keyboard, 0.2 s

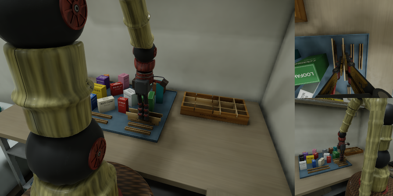R -6 465 684, 0 100 0, -30 0 -95, 3. Base. Camera 515, 1 49 87, 100 -1 0

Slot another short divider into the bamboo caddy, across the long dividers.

> r17 w1 x3
